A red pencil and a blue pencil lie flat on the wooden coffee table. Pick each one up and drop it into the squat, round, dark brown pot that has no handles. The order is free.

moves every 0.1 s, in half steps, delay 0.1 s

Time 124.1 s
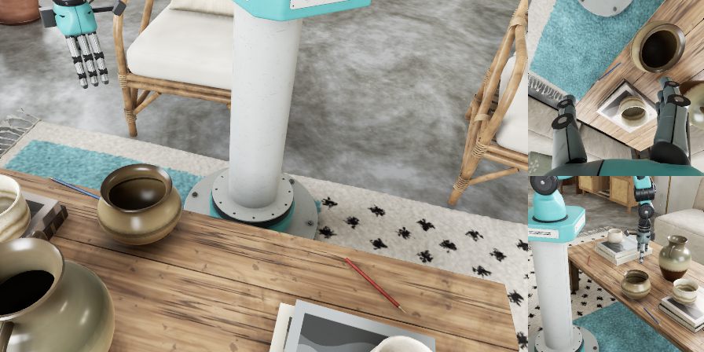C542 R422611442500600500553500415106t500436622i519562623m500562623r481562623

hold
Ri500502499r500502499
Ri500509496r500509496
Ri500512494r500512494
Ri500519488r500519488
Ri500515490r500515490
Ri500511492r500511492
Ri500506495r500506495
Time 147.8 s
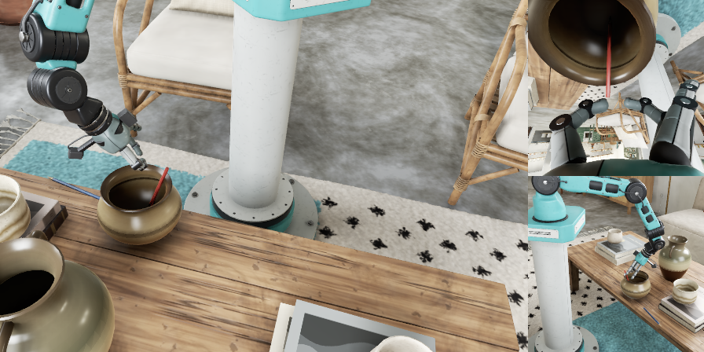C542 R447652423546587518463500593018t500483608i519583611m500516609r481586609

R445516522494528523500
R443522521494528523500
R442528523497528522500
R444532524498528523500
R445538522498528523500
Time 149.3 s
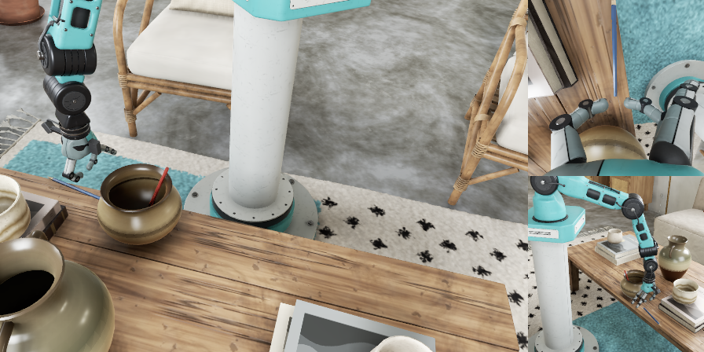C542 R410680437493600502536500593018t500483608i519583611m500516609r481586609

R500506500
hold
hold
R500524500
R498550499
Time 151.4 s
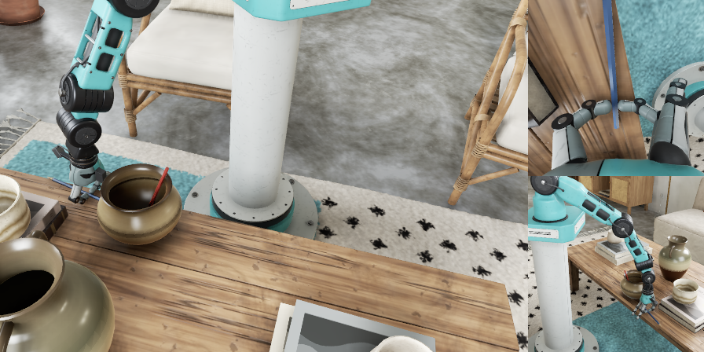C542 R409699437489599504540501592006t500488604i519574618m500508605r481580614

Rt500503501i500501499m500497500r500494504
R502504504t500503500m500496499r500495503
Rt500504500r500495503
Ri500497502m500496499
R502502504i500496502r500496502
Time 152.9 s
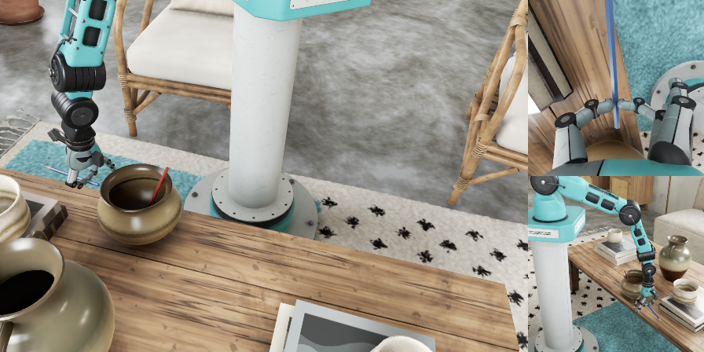C542 R409686437489599504540501592004t500490607i519571619m500508608r481571619

Ri500502499r500502499
hold
R500496500501498498500
R508472496499496494500
R517442493495494489500
R528420488493492483500t500502499
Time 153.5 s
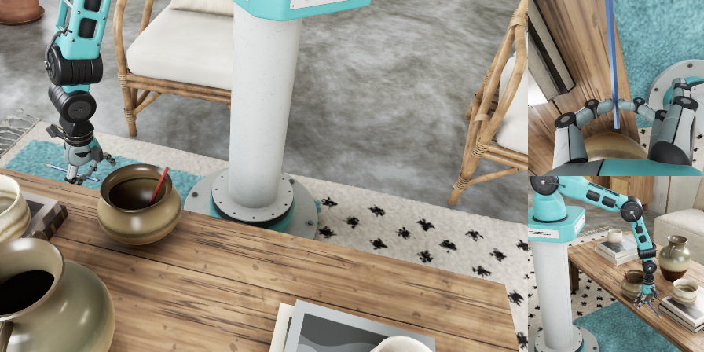C542 R411681436492600503538500592004t500490607i519574617m500508608r481573617

R539408483492488477500i500499501m500496498
R549408479491486474500t500503499i500498501m500495498r500498501
R558412477491484471500i500496502m500495497r500496502
R563420474492482467500t500504498i500496502m500494497
R569428473493482465500i500495502m500493496r500496502
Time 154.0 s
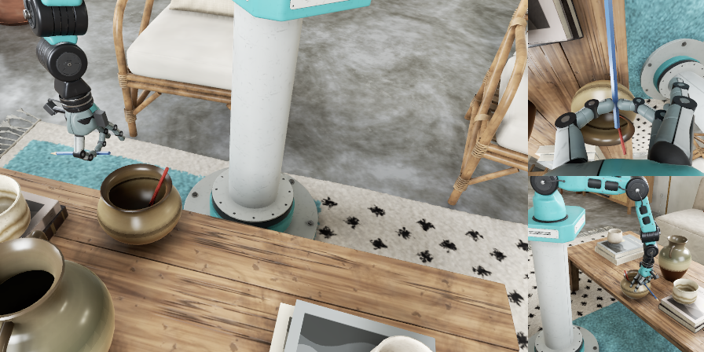C542 R426656430517598495525500597003t500490607i519571619m500508608r481571619

R571436472494482467500t500504498i500495502r500497502
R572444471494482467500t500505498i500496502r500497502
R574454469496482465500m500493496r500497502
R576462468497482463500
R578470467497482463500
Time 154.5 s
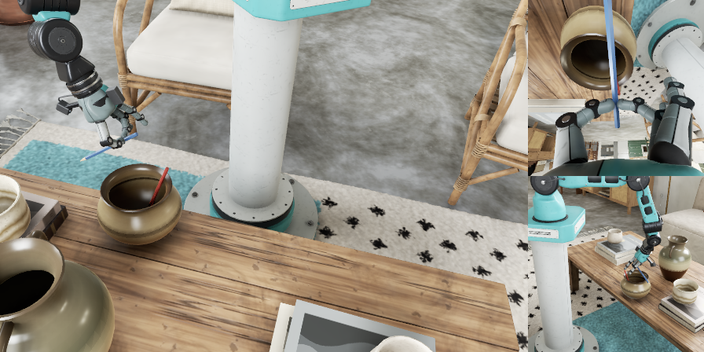C542 R446641422548588496509500600003t500491607i519566622m500508608r481566621

R574484469497482466500
R560514471499484470500
R541542477501488474500
R515556486500494483500
R492558494
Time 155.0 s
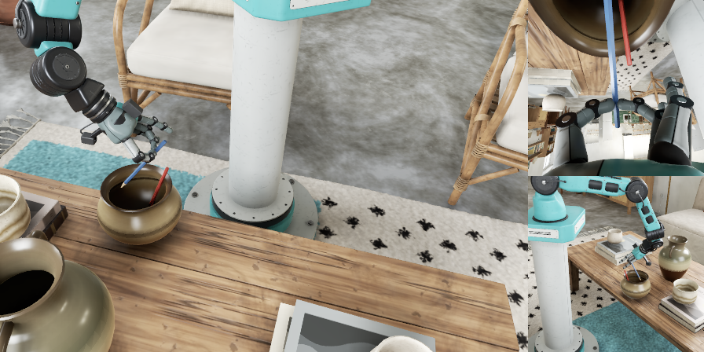C542 R459644416567574503496499600003t500491607i519566622m500508608r481566622

R481554499498500499500
R481546499
R487528498500500500500
R496510499
hold
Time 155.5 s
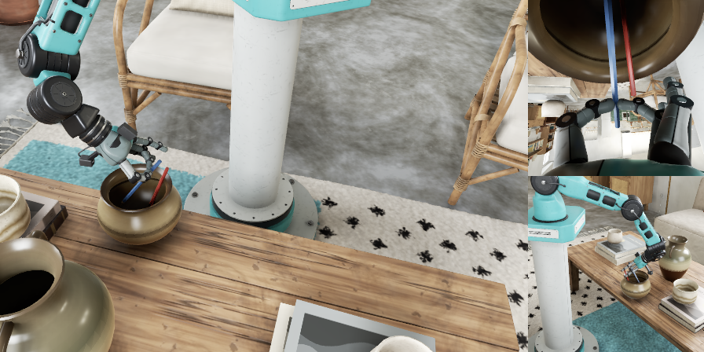C542 R456655415568573503495500600003t500491607i519566622m500508608r481566622

hold
R500502500t500503498m500494497
Rt500501499m500498499
Rt500499500m500501500
hold
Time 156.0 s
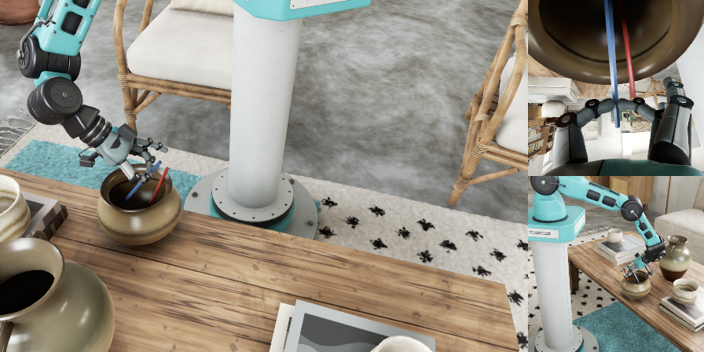C542 R456656415568573503496500600004t500490607i519566622m500508608r481566622

Rt500499500m500501500
R500494500t500499500
R498474499t500496500m500503500
R496450499500500503500t500493500i500507497m500507500r500507497
R493428500500500507500t500490501i500512494m500510500r500512493
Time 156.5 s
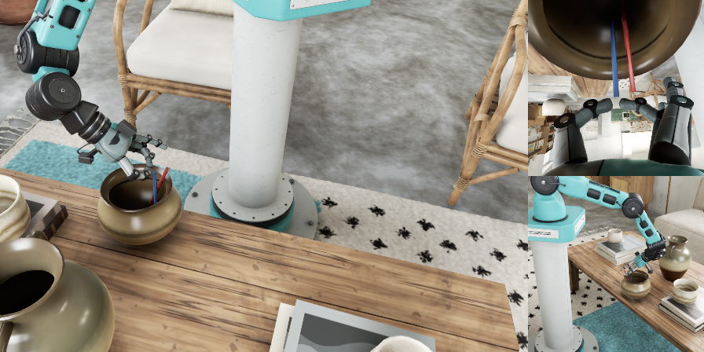C542 R455650415568574503496500600011t500486607i519567621m500512609r481568621

R490412500499500512500t500488501i500514492m500512500r500514491
R486408500499500519500t500487501i500512491m500512500r500512491
R481408499500500524500t500487501m500512501r500509493
R478414499500498527500t500487504i500506495m500512505r500506495
R478424499499498529500t500487508i500506494m500512509
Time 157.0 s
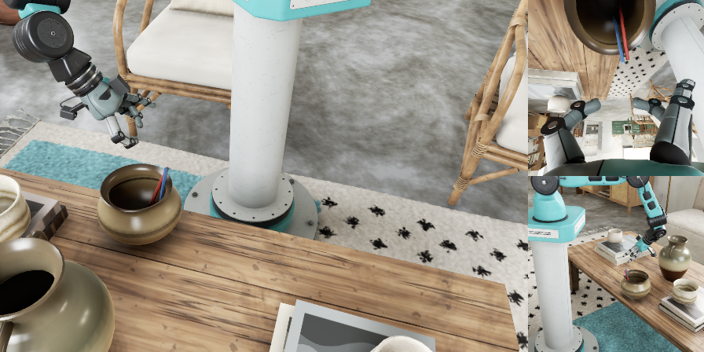C542 R451627415553585502496500600045t500470609i519581613m500529610r481584610

R481442499499500526500t500487511m500510511r500502498
R487462498499500519500t500487510i500503497m500509509
R493482500500500510500t500488507i500502498m500511506
R497494500t500488503i500502498m500512503
Rt500489501i500502498m500512501
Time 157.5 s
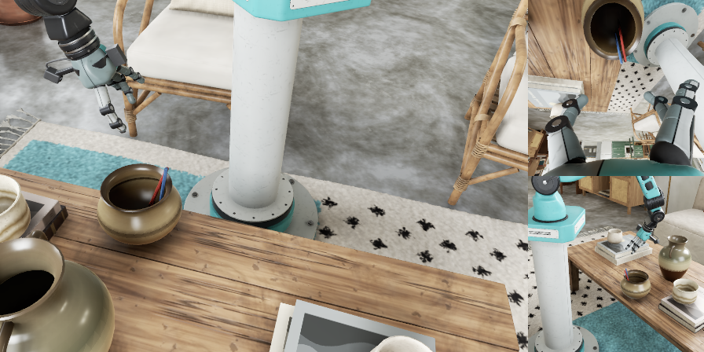C542 R447618415540592501496500600079t500452621i519583611m500546623r481586608

Rt500489500i500502498m500511500
Rt500491500i500502498m500511500
Ri500504496
Rt500495500
hold
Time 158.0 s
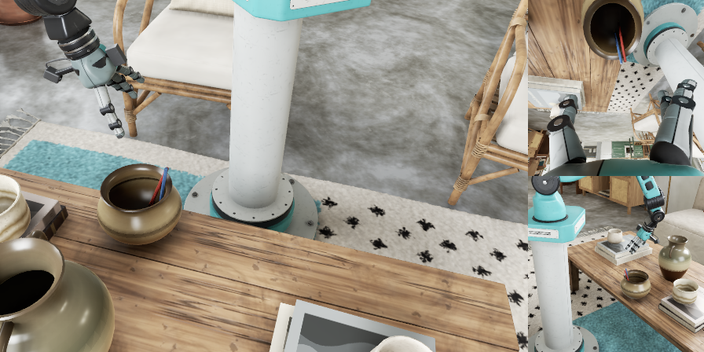C542 R447618415540592501496500600106t500439622i519582612m500563623r481586608

hold
hold
hold
hold
hold
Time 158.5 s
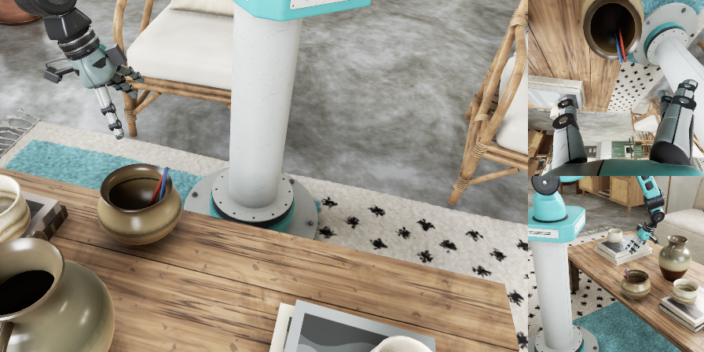C542 R447618415540592501496500600106t500436622i519582612m500563623r481586608

hold
hold
hold
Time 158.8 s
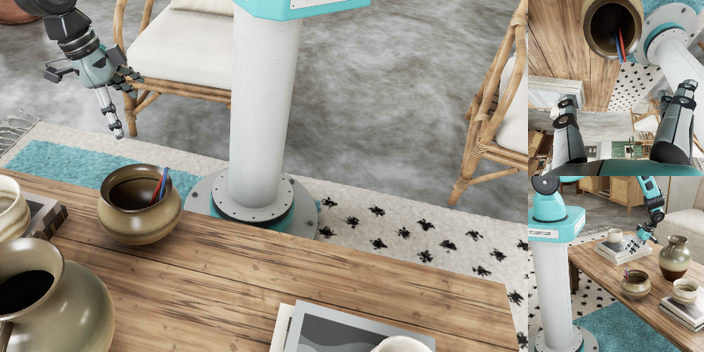C542 R447618415540592501496500600106t500436622i519582612m500563623r481586608

hold
hold
hold
hold
hold
Ri500502498
hold
hold
Ri500502498
hold
hold
Ri500504497
hold
hold
Ri500503497
Ri500503497
Ri500503497
done
